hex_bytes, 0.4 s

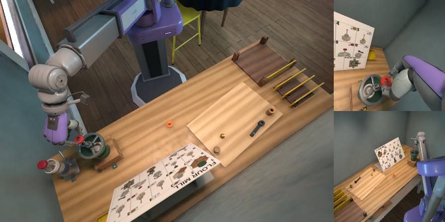R -353 546 155, 0 100 0, -26 0 -97, 8, tips 15 26 122, 16 64 122, 7 33 70, -8 29 64, -17 31 57. Base. Camera 843, -7 91 42, 100 8 0

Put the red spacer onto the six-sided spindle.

7D980D8527F180C82AFFF800800800800800800800800800800800800800800800800800800
